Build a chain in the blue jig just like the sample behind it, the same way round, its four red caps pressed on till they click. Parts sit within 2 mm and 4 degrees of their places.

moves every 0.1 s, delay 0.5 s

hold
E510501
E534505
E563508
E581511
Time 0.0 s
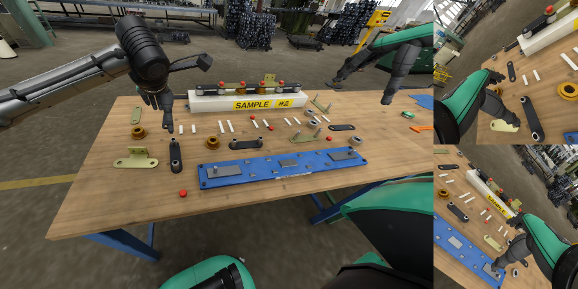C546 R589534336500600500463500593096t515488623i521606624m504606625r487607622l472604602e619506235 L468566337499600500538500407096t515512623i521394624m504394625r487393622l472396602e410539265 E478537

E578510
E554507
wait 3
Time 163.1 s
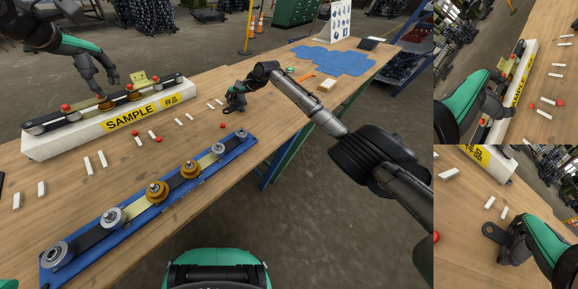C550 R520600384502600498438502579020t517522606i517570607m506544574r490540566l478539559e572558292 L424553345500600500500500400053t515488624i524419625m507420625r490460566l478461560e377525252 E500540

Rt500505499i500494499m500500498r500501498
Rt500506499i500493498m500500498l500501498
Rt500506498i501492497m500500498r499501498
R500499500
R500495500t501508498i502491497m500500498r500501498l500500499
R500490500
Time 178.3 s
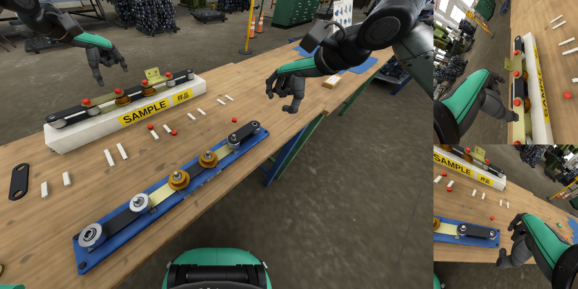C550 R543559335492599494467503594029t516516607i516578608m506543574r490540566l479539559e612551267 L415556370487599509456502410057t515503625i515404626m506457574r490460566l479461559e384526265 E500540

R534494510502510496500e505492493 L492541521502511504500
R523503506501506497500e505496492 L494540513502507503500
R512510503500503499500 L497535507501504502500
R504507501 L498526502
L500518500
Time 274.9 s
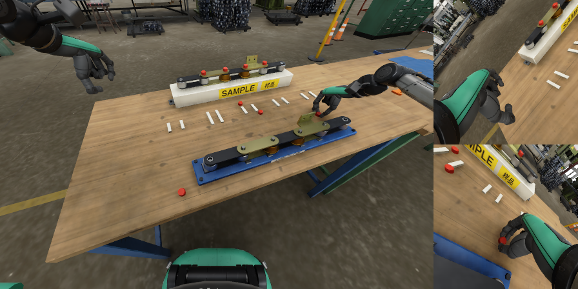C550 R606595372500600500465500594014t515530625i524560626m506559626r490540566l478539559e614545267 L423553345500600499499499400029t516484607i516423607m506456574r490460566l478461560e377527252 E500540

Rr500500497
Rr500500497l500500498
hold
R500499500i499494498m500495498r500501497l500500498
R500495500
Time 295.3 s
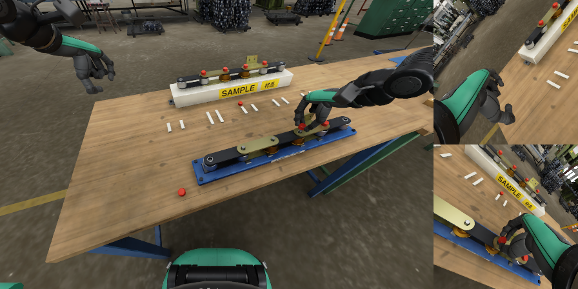C550 R566575332501600500466500594013t514532624i524561625m506559625r490543556l478541551e626535243 L423553345500600499499499400029t516484607i516423607m506456574r490460566l478461560e377527252 E500540

R501506501
R501506500
R501506500
R501506500
R500504500
hold
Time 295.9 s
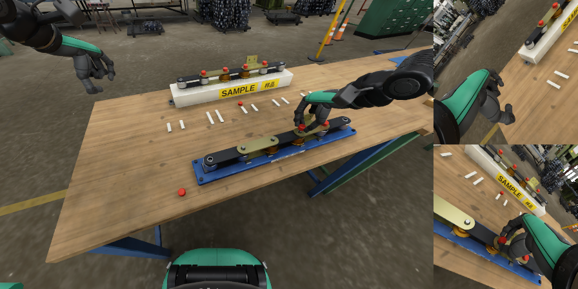C550 R566576332501600500466500594013t514532624i523561625m506558625r490543556l478541551e626535243 L423553345500600499499499400029t516484607i516423607m506456574r490460566l478461560e377527252 E500540

hold
hold
hold
Rt500504499i500498499m500498499
Rt501500500i500499500m500499500
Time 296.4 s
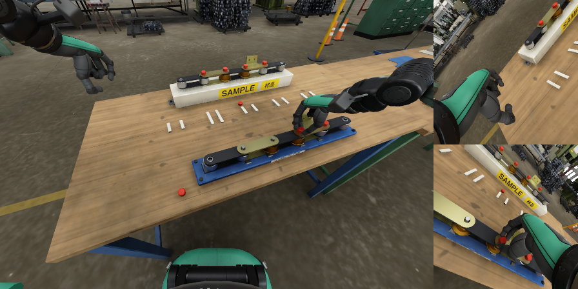C550 R566579332501600500466500594013t514532624i523561625m506558625r490543556l478541551e626536242 L423553345500600499499499400029t516484607i516423607m506456574r490460566l478461560e377527252 E500540

Rt500499500i500501500m500501500
Rt500498500i500502500m500502500
Rt500498500i500503500m500503500
Rt500497500i500503500m500503500
Rt500494500i500507500m500508500r500499504l500499503
Rm500508500
Rr500498507l501498506
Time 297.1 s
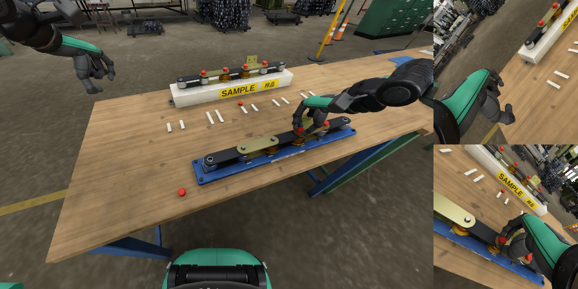C550 R566579332501600500466500594015t515530625i524561625m506559625r490543556l478541551e626536242 L423553345500600499499499400029t516484607i516423607m506456574r490460566l478461560e377527252 E500540

hold
Rr500500504l500500503
Rr500500502l500500502
Rr500500502
Rl501500502
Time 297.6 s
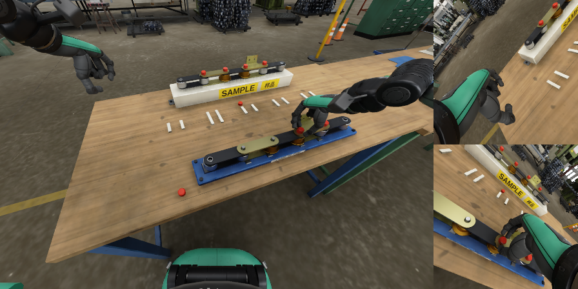C550 R566579332501600500466500594028t514525625i524568625m506567625r490542559l478541553e626536242 L423553345500600499499499400029t516484607i516423607m506456574r490460566l478461560e377527252 E500540

Rr500500502
Rr500499501
hold
R500496500
R500489500
R498487503
R496490509
R495497513
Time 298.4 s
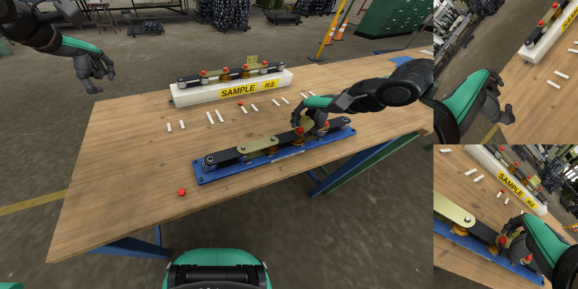C550 R566579332501600500466500594031t514523624i524569625m506570625r490540566l479540559e626536242 L423553345500600499499499400029t516484607i516423607m506456574r490460566l478461560e377527252 E500540

R495504513
R496508509
R498510504
R500510501
Rt501504499
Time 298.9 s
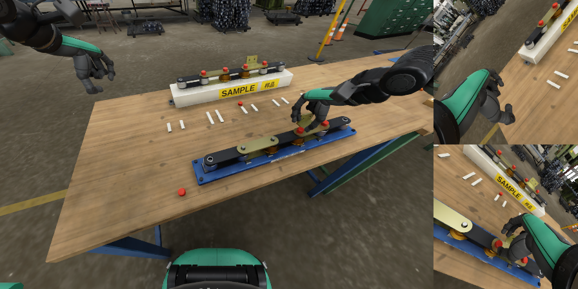C550 R565575336501600500466500594031t514523624i524569625m506570625r490540566l479540559e625537246 L423553345500600499499499400029t516484607i516423607m506456574r490460566l478461560e377527252 E500540

hold
R501509501500500501500t502505500
hold
Rt502506500
R500506500t502507500
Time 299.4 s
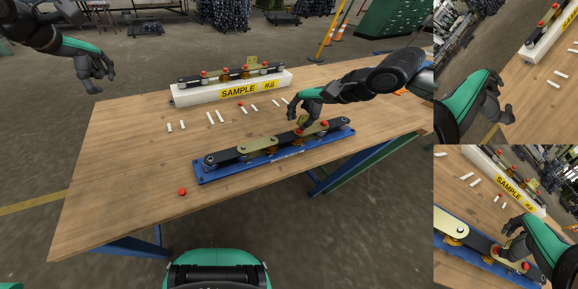C550 R564577339501600500466500594034t514521624i524569625m506570625r490540566l479540559e625538250 L423553345500600500499500400029t516484607i516423607m506456574r490460566l478461560e377527253 E500540

R500501500t502507500
R501497498t502507500
R502496494
R504496489t500500499
R505498486t499497500
R504502488t499496500
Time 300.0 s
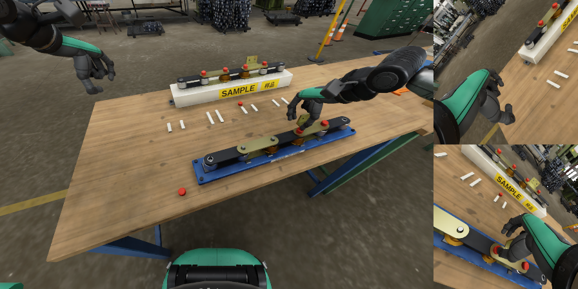C550 R564577338500600499466501594033t514522624i524569625m506570625r490540566l479540559e624538250 L423553345500600499499499400029t516484607i516423607m506456574r490460566l478461560e377527253 E500540

R503508493
R501511497
R500512499
R500508500
R500504500
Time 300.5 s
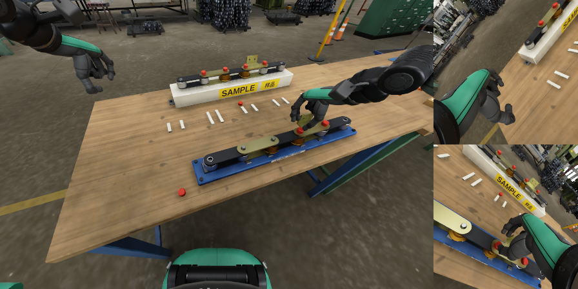C550 R565575334500600500466500594028t516527624i524569625m506570625r490540566l479540559e626536245 L423553345500600499499499400029t516484607i516423607m506456574r490460566l478461560e377527252 E500540

hold
hold
Rt500505500i500496500m500496500
hold
Rt500505500i500496500m500501500
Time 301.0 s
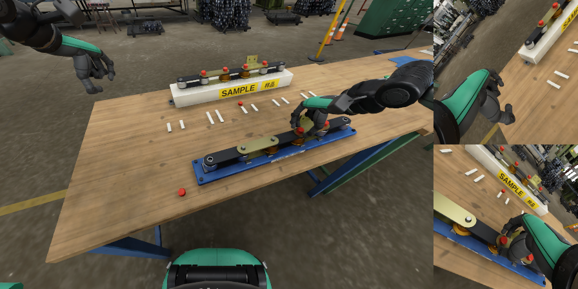C550 R566580332500600500466500594030t515524624i524569625m506570625r490540566l479540559e626536242 L423553345500600499499499400029t516484607i516423607m506456574r490460566l478461560e377527252 E500540

Rt500499500i500496500
Ri500496500m500502500
Ri500496500
Ri500495500
Ri500495500
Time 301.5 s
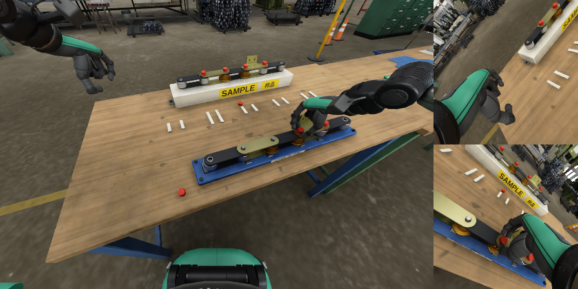C550 R566580332500600500466500594025t515527624i524566625m506568625r490540566l479540559e626536242 L423553345500600499499499400029t516484607i516423607m506456574r490460566l478461560e377527252 E500540

Rt500501500i500499500
Rt500508498i499497498m500496499r500500499l500500499
Rt501515496i498493497m500493498r500500497l500500497
Rt502518495i498491497m500492497
Rr500500497
Rr500500497l501501498
Rl501501498
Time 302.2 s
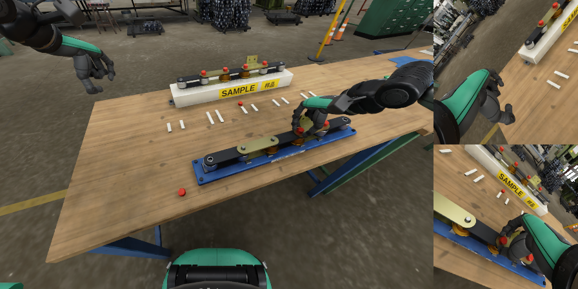C550 R566580332500600500466500594025t515526624i524562626m506570625r490540566l479540559e626536242 L423553345500600499499499400029t516484607i516423607m506456574r490460566l478461560e377527252 E500540

Rr500500497l501501498
Rr500500497l500500498
R501500499
R501498500r500501498l500500498
R500497500
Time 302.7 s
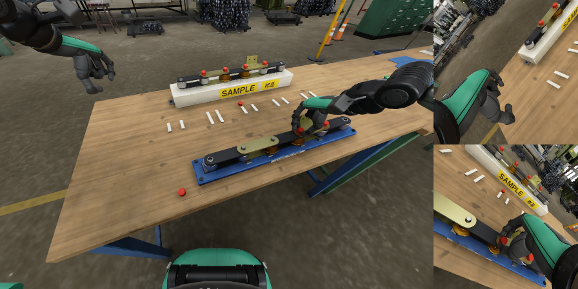C550 R566580332500600500466500594020t515530624i524562625m506567624r490540561l479540556e626536242 L423553345500600499499499400029t516484607i516423607m506456574r490460566l478461560e377527252 E500540

R500495500
R500495500r499501499l500501499
Rt501514496i499490497m500496500
Rl500501499
Rt501514495r500501499
Rt501516494i498490497m500495498
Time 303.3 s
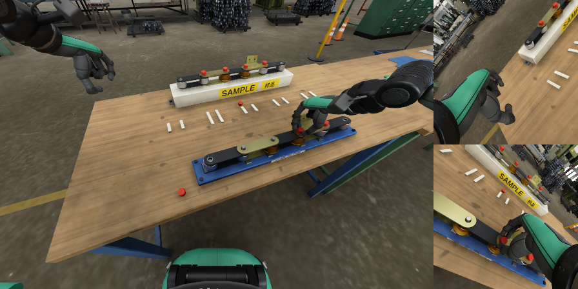C550 R566580332500600500466500594017t515531624i524563626m506563623r490540558l479541552e626536242 L423553345500600499499499400029t516484607i516423607m506456574r490460566l478461560e377527252 E500540

Rr500502499
Rt501516495
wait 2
Rt501508498i499495499m500497499
Rt500500499i500501500m500500501
Rt500499500m500501500
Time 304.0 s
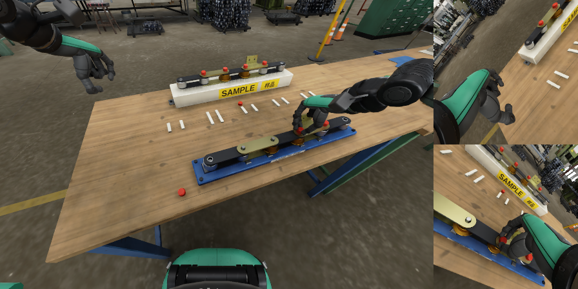C550 R566579332500600500466500594011t516534623i524559625m506561623r490543556l478542551e626536242 L423553345500600499499499400029t516484607i516423607m506456574r490460566l478461560e377527252 E500540

Rt500499500i500502500m500502500
Rt500499500i500502500m500503500
Rt500498500i500503500m500504500
Rt500493500i500508500m500506501r500498503l500498502
Rr500499503l501497503
Rr500498507l501498506
Ri499502500r500500504l500500504
Rr500500502l500500503
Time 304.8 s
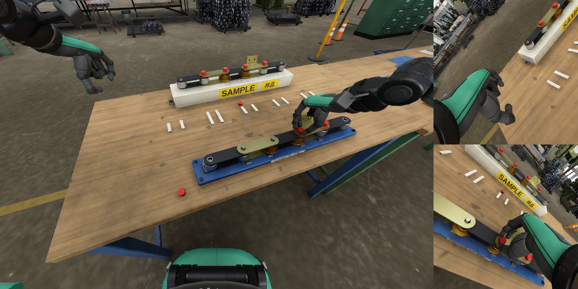C550 R566579332500600500466500594017t516531624i524562626m506564624r490543556l478542551e626536242 L423553345500600499499499400029t516484607i516423607m506456574r490460566l478461560e377527252 E500540

Rr500500502l500500502
Rm500501501l501499502
Rr500500502l500500502
Rt500499500r500500502
R500495500l500500501
